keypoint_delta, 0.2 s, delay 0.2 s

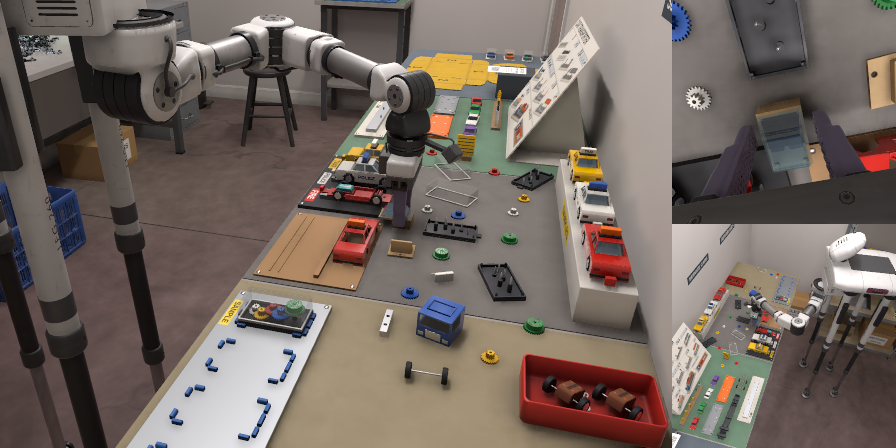R 124 497 976, 0 100 1, -27 1 -96, 51. Base. Camera 1322, 0 47 88, 100 -1 0

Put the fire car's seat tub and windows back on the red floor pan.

R500501500495500481506500519
